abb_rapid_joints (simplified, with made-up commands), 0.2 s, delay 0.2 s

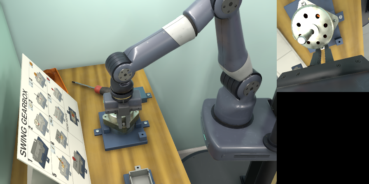R joints -24 29 82 0 70 105, 476 183 83, 0 -1 -100, -99 -15 0, 14. Torso joints 419. Base. Camera 417 885 791, 1 -77 -63, -100 0 -1
MoveAbsJ [-23.9,29.2,81.6,-0.4,69.6,105.4], v10, fine, tool0;
g_MoveTo 13.6;
Set_torso [419.0];
Set_base [0.0,0.0,0.0];

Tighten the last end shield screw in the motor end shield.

MoveAbsJ [-24.1,28.8,82.0,-0.6,69.4,81.5], v10, fine, tool0;
g_MoveTo 6.6;
Set_base [-0.1,0.1,0.0];
